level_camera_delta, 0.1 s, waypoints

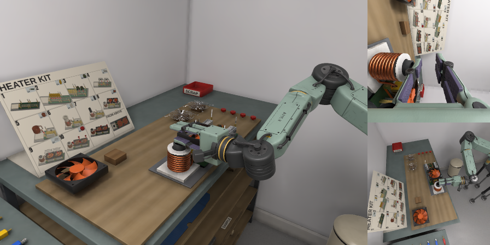R 3 352 678, -73 10 67, -8 -99 7, 32. Base. Camera 514, 2 42 91, 100 -4 0

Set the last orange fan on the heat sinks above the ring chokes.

R418523460501500500500 B499500500
